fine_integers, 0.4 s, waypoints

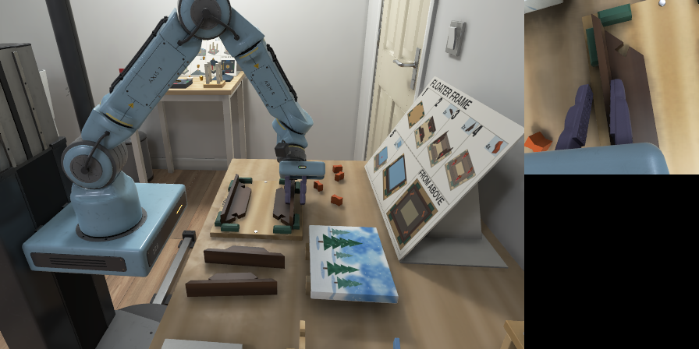R 505 7 840, 0 -71 -71, -100 -1 0, 22. Camera 525 -696 1249, -11 89 -44, 99 11 -3
50462,652,83998,17692,-17518,7296,2157

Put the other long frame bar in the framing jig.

50241,642,84350,17662,-17426,7400,2290
